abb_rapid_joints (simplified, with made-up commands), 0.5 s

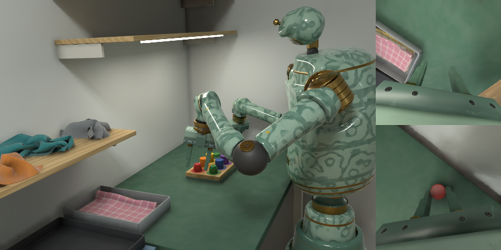R joints -3 33 30 109 63 -117 82, 352 -565 21, 19 -29 -94, -85 -52 -1, 34. L joints 65 36 -57 116 110 -136 26, 470 164 151, 21 0 -98, -98 0 -21, 51. Torso joints 311. Base. Camera 331 1336 579, 13 -96 -24, -99 -12 -5
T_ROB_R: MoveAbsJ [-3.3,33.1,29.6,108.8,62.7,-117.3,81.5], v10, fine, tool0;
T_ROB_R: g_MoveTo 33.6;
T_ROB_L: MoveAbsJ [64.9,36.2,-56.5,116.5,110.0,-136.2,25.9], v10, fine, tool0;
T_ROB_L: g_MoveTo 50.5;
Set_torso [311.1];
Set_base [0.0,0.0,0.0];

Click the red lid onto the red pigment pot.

T_ROB_R: MoveAbsJ [-2.2,33.2,28.6,112.1,65.8,-122.4,85.0], v30, fine, tool0;
T_ROB_R: g_MoveTo 0.0;
T_ROB_L: MoveAbsJ [64.9,36.2,-56.5,116.4,109.9,-136.2,25.8], v10, fine, tool0;
Set_base [0.0,-0.2,0.0];
